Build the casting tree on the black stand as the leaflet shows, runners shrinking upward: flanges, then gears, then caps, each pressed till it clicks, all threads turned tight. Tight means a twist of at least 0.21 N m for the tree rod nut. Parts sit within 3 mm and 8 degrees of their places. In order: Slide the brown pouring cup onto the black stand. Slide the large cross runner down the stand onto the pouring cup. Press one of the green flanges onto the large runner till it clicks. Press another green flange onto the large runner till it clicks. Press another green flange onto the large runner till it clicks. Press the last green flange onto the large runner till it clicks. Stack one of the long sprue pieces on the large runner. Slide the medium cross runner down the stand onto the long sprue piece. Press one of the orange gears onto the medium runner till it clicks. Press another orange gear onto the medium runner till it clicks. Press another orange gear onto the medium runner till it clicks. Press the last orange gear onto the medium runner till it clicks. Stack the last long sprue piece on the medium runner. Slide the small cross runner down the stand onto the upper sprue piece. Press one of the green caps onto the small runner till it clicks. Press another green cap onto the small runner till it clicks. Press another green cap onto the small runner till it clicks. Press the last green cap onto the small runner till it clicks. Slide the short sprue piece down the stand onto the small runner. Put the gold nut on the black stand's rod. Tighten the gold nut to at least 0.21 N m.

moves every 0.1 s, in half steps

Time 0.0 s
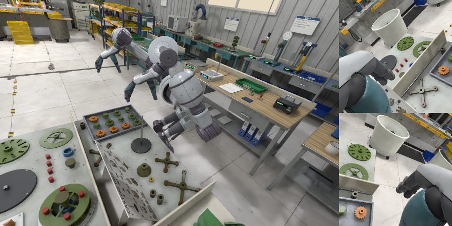C535 R404616527500600500403500477119t521486652i530630654m506630655e400586641 L477609434500600500598500522119t521514652i530370654m506370654e573641419

hold
R500496500e496506496 L500496500
R502484500e488514488 L502486500e482500492
R502470500e484512482 L502472500e472494488
R502458500e486502480 L502460500e474480490
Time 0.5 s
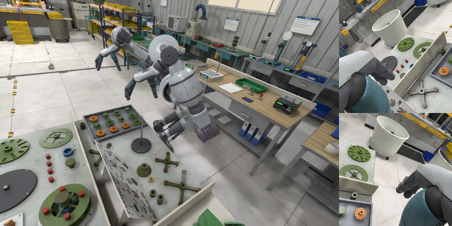C535 R404611527500600500403500477119t521486652i530630654m506630655e398588639 L477605434500600500598500522119t521514652i530370654m506370654e570641418

R502448500e490492480 L500450500500500500500e474466490
R502440500500500502500e494486478 L502440500e472458490
R500440500e496482482 L500440500e476456492
R500450500e498478486 L498450500500500500500e486456496
R500454500e500476488 L498454500e492458498
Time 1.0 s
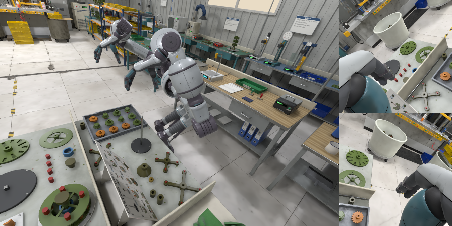C535 R405597527500600500403500478119t521486652i530630654m506630655e397585635 L477591434499600500598501522119t521514652i530370654m506370654e565631416

R500460500e500476490 L500460500e496462498
R500458500e500476490 L500458500e494460498
R500456500e500474490 L500456500e496460498
R500452500e502468492 L498452502e494454498
R498452500e504462496 L498452502e496454498
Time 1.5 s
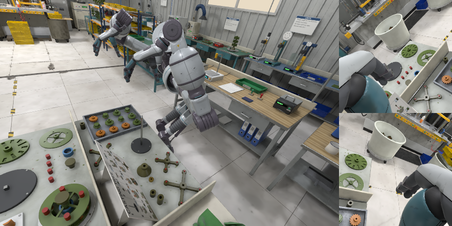C535 R405587527500600500403500478119t521486652i530630654m506630655e397578632 L478581434500600500598501522119t521514652i530370654m506370654e563620415

R498450500e506456498 L498450500e494452498
R500456500e506458500 L498456498e498458500
R500468500e504464504 L498466498e500464500
R498484498500500498500e502478504 L496484500e498480500
R496498498e500494502 L496496500500502500500e496494500
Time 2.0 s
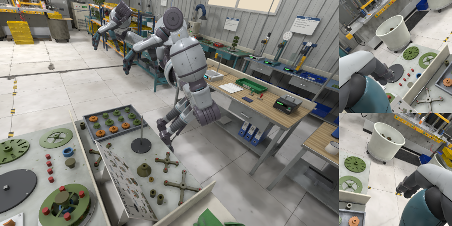C535 R405578527500600500403500477119t521486652i530630654m506630655e398569633 L477571434500600500597500522119t521514652i530370654m506370654e563611415

Re498506498
hold
hold
hold
hold
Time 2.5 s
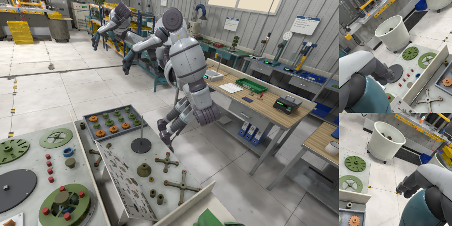C535 R404578527501600500403501478119t521486652i530630654m506630655e398569632 L477571434500600500598500521119t521514652i530370654m506370654e562611415

B498502502
B493506506
B487511511
B480516516
B474521521
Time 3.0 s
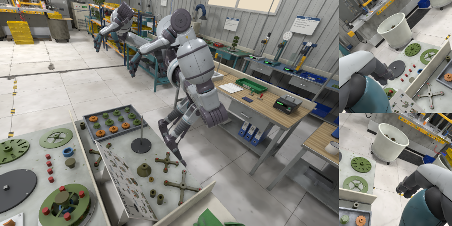C535 R412578519501600500403501474119t521486652i530630654m506630655e402569626 L488571429500600499597500525119t521514652i530370654m506370654e572611413

B469526525
B465530529
B461533532
B457535535
B454536537
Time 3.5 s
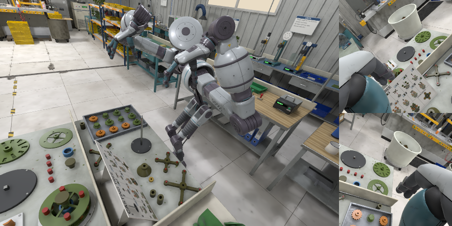C535 R443578495501600500407501464119t521486652i530630654m506630655e420569601 L528572413500600500594500535119t521514652i530370654m506370654e611611407

B453537539
B452538539
B452539539
B453538538
B456536536
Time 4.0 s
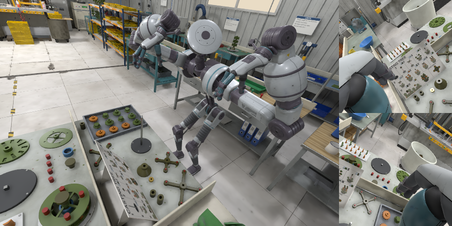C535 R485578470500600500412501452119t521486652i530630654m506630655e447569572 L580572401500600500588500547119t521514652i530370654m506370654e663611406

B459533534
B462531531
B466527528
B472524523
B477519519
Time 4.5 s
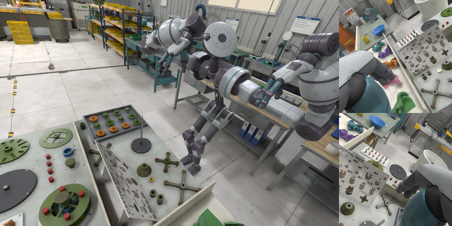C535 R516578457500600500417500444119t521486652i530630654m506630655e471569553 L617571396499600500583501555119t521514652i530370654m506370654e703611410

B483515514
B489509509
hold
hold
hold
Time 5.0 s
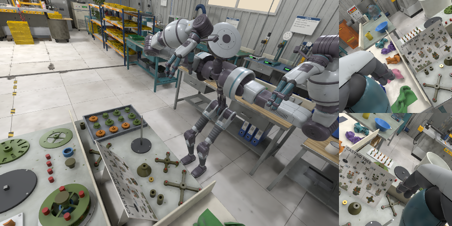C535 R524578453500600500419500442119t521486652i530630654m506630655e478569548 L627571396500600500582501558119t521514652i530370654m506370654e713611411

hold
hold
hold
hold
hold
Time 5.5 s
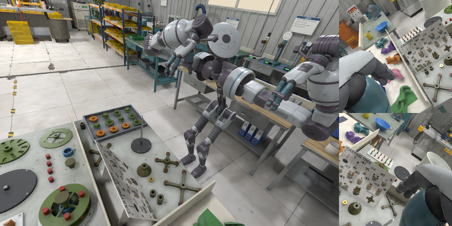C535 R525578453500600500419500442119t521486652i530630654m506630655e478569548 L627571396500600500582500558119t521514652i530370654m506370654e713611411

hold
hold
Li499500500m500508500
Li496500500m500532494
Li493500499m501562471
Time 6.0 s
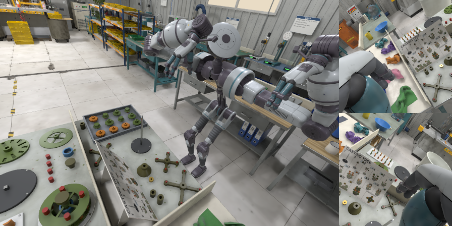C535 R524578453500600500419500442119t521486652i530630654m506630655e478569548 L627571396500600500582500558113t521514652i528371654m506390652e713611411

Li493500499m502565445
Lm502541451
Lm502515471
Lm501503491
Lm501501493
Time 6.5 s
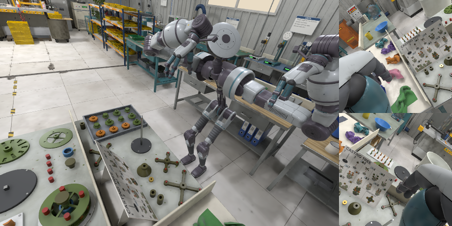C535 R524578453500600500419500442119t521486652i530630654m506630655e478569548 L627571396500600500582500558086t521514652i522371653m508445598e713611411

hold
Lm500500496
hold
Ri501500500
Ri502500500m502500500
Ri503500500m503500500
Ri503501500
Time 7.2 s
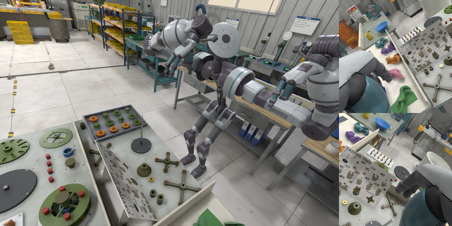C535 R524578453500600500419500442119t521486652i532629654m508630655e478569548 L627571396500600500582500558086t521514652i522371653m509445593e713611411

hold
Ri501500500
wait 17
L498502498
L496504498
L494506496
L490508494
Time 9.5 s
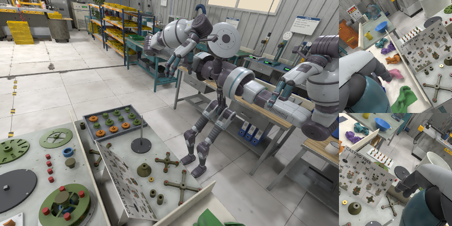C535 R524578453500600500419500442119t521486652i534630654m509630655e478569548 L626572395500600500582500558086t521514652i522371653m509445593e713611411

L488510492502500502500
L486512492
L482516490e492510496
L480518488502500500500e492512494
L476520488502500502500e492508496
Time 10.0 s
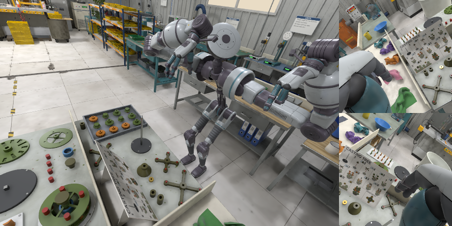C535 R524578453500600500419500442119t521486652i534630654m509630655e478570548 L622575393499600501582500558086t521514652i522371653m509445593e712613411

L474520486502500502500e492506496
L472524486502500502500e494514496
L470528486502500502500e494516496
L466528486502500502500e494514496
L464530486502500502500e490514494
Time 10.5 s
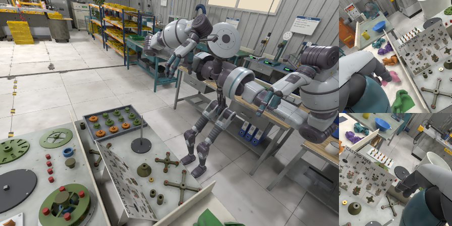C535 R524578453500600500419500442119t521486652i534630654m509630655e478569548 L615582390498600503582500558086t521514652i522371653m509445593e711615410

L462532486502500502500e490516494
L458536487502502504500e488516494
L456536487502502504500e484516492
L452538489502502502500e482516490
L450540489502502502500e486514492
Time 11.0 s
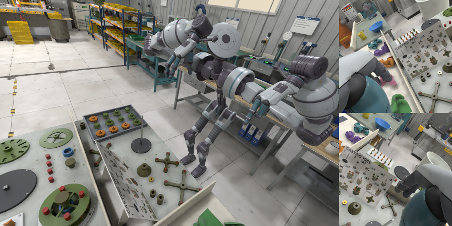C535 R524578453500600500419500442119t521486652i534630654m509630655e478569548 L605590386497600505582500557086t521514652i522371653m509445593e707618408

L448544491502502502500e484514492
L446544493502502504500e480522490
L444542495502504504500e476522488
L444546497e480516490
L442546499502504502500e480512490
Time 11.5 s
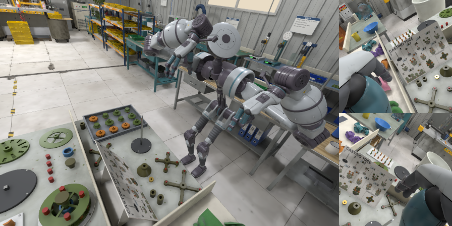C535 R524578453500600500419500442119t521486652i534630654m509630655e478569548 L591601384496600508584500555086t521514652i522371653m509445593e703621405

L440546501500504502500e476516488
L440546503500506504500e474520488
L438546507500506502500e470518486
L438546509500506502500e468516486
L438546511500506502500e468512486
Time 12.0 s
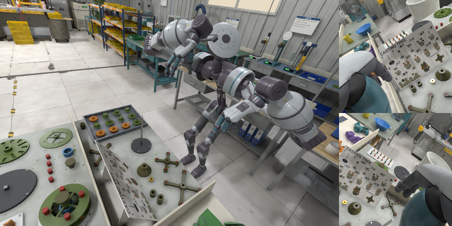C535 R524578453500600500419500442119t521486652i534630654m509630655e478569548 L576613385495600508586500551086t521514652i522371653m509445593e696623402

L440548513500506502500e478508490
L440546515498508502500e478504490
L442544517498508502500e478498490
L444546519498508502500e478498490
L446544521498506502500e480496490
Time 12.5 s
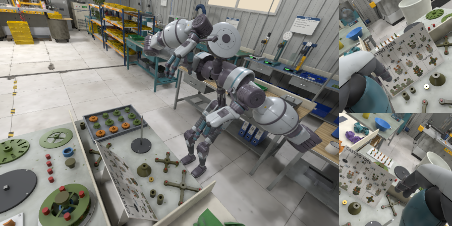C535 R524578453500600500419501442119t521486652i534630654m509630655e478569548 L562625389496600508589500546086t521514652i522371653m509445593e689624399

L450544521498506502500e482492492
L452542523498508500500e478490490
L454542521498508500500e478490490
L458542523498508500500e484490492
L462538520498506500500e482488492
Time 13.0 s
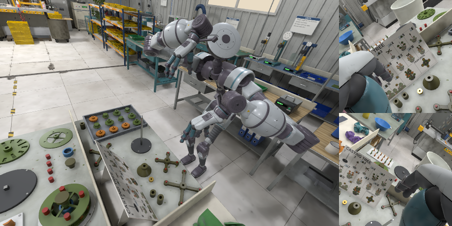C535 R524578453500600500419501442119t521486652i534630654m509630655e478569548 L550636394497600506592500540086t521514652i522371653m509445593e683622396

L466536520496506500500e486488494
L468536520496508500500e484488492
L470532518496508500500e486486494
L472534518498506500500e486490494
L474528516498506500500e488488494
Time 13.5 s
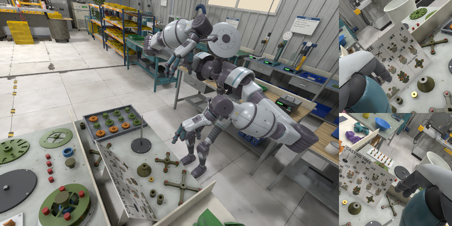C535 R524577453500600500419500442119t521486652i534630654m509630655e478569548 L542644398498600504594501534086t521514652i522371653m509445593e678619395

L480532516498506500500e488490496
L482526514498504500500e490490496
L484524514498504500500e490490496
L488526514498504498500e490490496
L488520510498504500500e492492498
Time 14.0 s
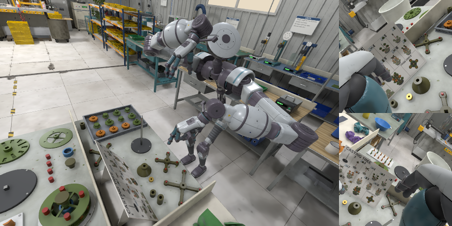C535 R524578453500600500419501442119t521486652i534630654m509630655e477570548 L538652402499600502595500530086t521514652i522371653m509445593e675617393

L490516508498504500500e494488498
L492518508498504500500e492494498
L494514506e494492498
L494510506498502500500e496492498
L496506504
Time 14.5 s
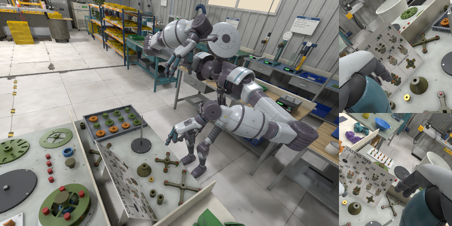C535 R524578453500600500419501442119t521486652i534630654m509630655e477569548 L536656403500600500596500528086t521514652i522371653m509445593e673615393

L498504504
hold
hold
hold
hold
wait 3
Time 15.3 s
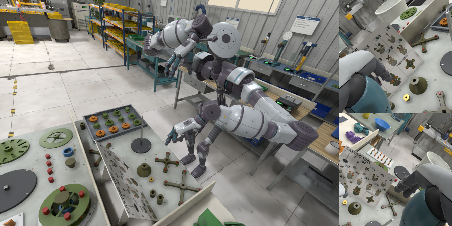C535 R524578453500600500419500442119t521486652i534630654m509630655e478569548 L536656404500600500596500528086t521514652i522371653m509445593e673615393

R488524512t500502501i500495501m500497500e488492534 L478522496506500502500t500497501i500510502
R472548524500498500500t500506501i500491501m500494500e479482570 L456544493512498504500t500494501i500513502
R454572539t500509501i500489501m500491500e471476604 L432568489520496504500t500491501i500515501
R447584547500496500500t500511501i500489500m500489500e475470618 L420576487522496506500t500490500i500512500
R445592551500496500500t500511501i500489500m500489500e473492614 L414584487524496508500t500490500i500511500
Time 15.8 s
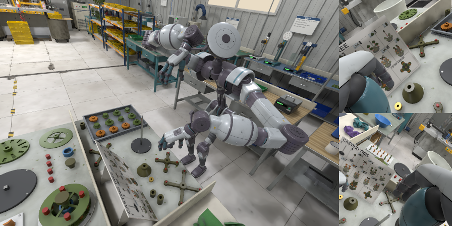C535 R516593461500600501420500440101t521496653i534615655m509619654e473565565 L522669402496599514596499530066t522503653i522389654m509445593e664620391

R447592551498496498500i500489500m500489500e471528594 L416584485524494510500t500489500i500511500
R447592549498496498500t500504499i500490500m500489500e467556582 L416582483524494510500t500489500i500511500
R447594549500496498500t500501498i500490500m500489500e469564578 L416584483524494510500t500488500i500511500
R445596549500496500500t500504499i500489500m500489500e475564576 L416586485524494510500t500488500i500505500
R447596549500496500500t500508500i500489500m500489500 L420584485524494510500t500488500i500504500
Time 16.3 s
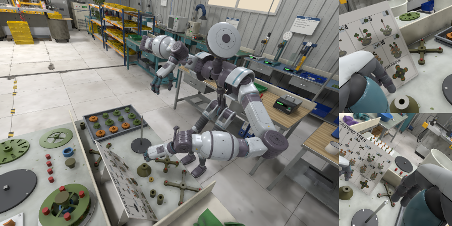C535 R504614472500600500422500437079t522503653i534601655m509604654e466576586 L502688399490594532594499533043t522488653i522403654m509445593e647633392

R447592549500496500500t500510500i500489500m500488500 L432570487520496510500t500497500i500504500
R449592549500496500500t500511500i500495500m500488500 L448554491514496508500t500490499i501515498m500500497e454536511
R449592549500496500500t500510500i500494500m500495500e491578578 L470530494508496506500t500501500i500501500m500501500e480514504
R449592551t500510500m500496500e497576580 Lt500497500m500500501e490504500
R447594551500496500500t500511500m500498500e503568580 Li499492501m500500502
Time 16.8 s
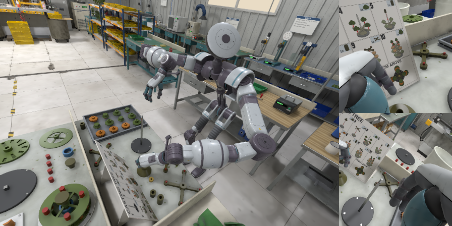C535 R490640485500600500424500435049t522520654i534589655m509590655e463595606 L491699397484589543594500535034t522480653i522407654m509446593e637640394

R449592549t500502500i500498500e507556582
R449594547498496500500t500511498i499494498m500493498e511554584 L500500500
R449596549t500501500i500500499m501499500e515550582
R447592549500496500500t500501500i500501500e519544576
R447592549500496500500t500508499i500499500m500498500e521538574
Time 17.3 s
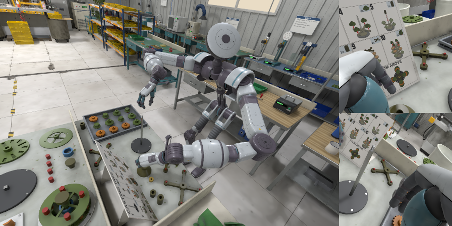C535 R477663498500600501427501432041t522526653i533587654m509587654e466607626 L491699397484589542593500536034t522479653i522405654m509446593e637641394

R447592549500496500500t500502500i500502501m500501500
R447594549t500501500
R447594549498496502500
R449594549
R449592549498496500500e525522552
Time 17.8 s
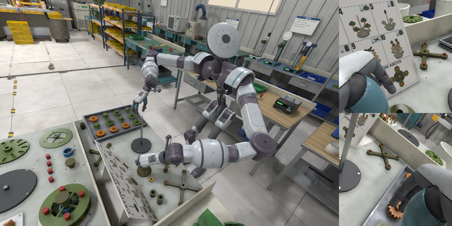C535 R464687510500600500429500430039t521528653i533588655m509588654e472617642 L491699397484589542593500536034t522479653i522405654m509446593e637641394

R449590547500496500500e521514542
R456576541
R468560530
R482532518
R494512506
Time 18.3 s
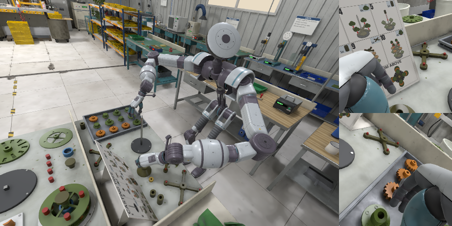C535 R455702518500600500430500428040t521528653i533588655m509588654e475620649 L491699397484589542593500536034t522479653i522405654m509446593e637641394

hold
hold
hold
L496512504
L494524506
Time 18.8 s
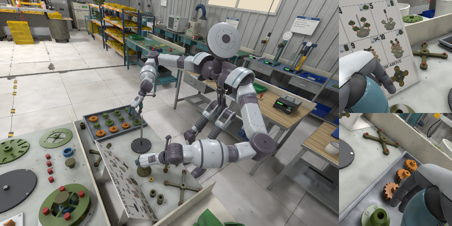C535 R456701517500600500430500428040t521528653i533588655m509588654e475620649 L491700398484589542593500536034t522479653i522405654m509446593e637641394

L496542506500500498500
L498550502
L502548500
L502536500
L500518498
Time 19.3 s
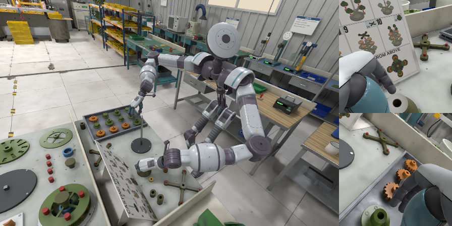C535 R455702517500600500430500428040t521528653i533588655m509588654e475620649 L490710398485589543593499536034t522479653i522405654m509446593e635646395

hold
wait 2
Lt500496500i500503500
L500498500t500492500i501506500
Lt500489500i501510500
L500500500t500490500i501511500
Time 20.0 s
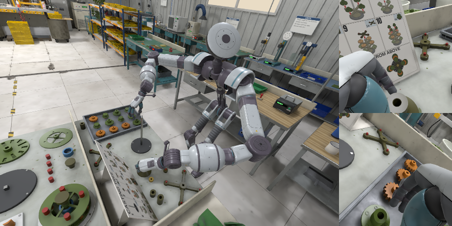C535 R455702517500600500430500428040t521528653i533588655m509588654e475620649 L490711398484589542593499536024t522473653i522410655m509446593e635646395

Lt500494499i500506499m500500499
L500498500t501485496i502515496m500500496
L500474502t502474492i504525492
L498446504t503472491i505527491m500500496e504474492
L492414512t503470491i505529491m500500496e500462488
